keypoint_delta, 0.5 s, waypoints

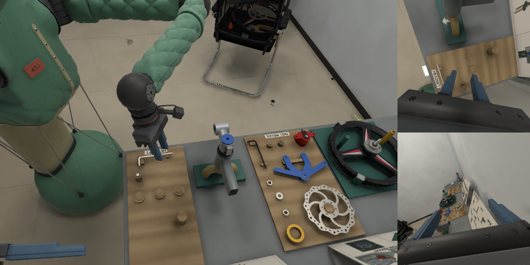R -121 324 -3, 97 23 11, 8 16 -98, 110. L -77 620 382, 23 95 -19, -28 -12 -95, 34. Base. Camera 772, 4 81 59, 100 -5 0

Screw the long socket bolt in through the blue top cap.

R500500500 L445571460470518546427506541 B500500500
